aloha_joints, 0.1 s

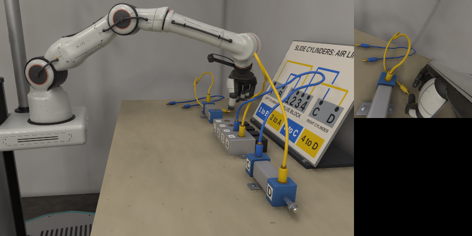R joints 20 52 55 13 89 -117, 752 -109 20, -8 5 -100, 49 87 0, 9, tips 24 45 155, 25 89 156, 9 61 105, -14 57 94, -30 56 85. Torso joints 447. Base. Camera 244 -1207 332, 24 93 -28, 97 -25 0
[0.356, 0.913, 0.956, 0.220, 1.559, -2.035, 0.07, 0.024, 0.045, 0.155, 0.025, 0.089, 0.156, 0.009, 0.061, 0.105, -0.014, 0.057, 0.094, -0.030, 0.056, 0.085, 0.447, 0.000, 0.000, 0.000]

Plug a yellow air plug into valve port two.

[0.355, 0.879, 1.026, 0.250, 1.504, -2.015, 0.07, 0.024, 0.045, 0.155, 0.025, 0.089, 0.156, 0.009, 0.061, 0.106, -0.014, 0.057, 0.094, -0.029, 0.056, 0.085, 0.447, 0.000, 0.000, 0.000]
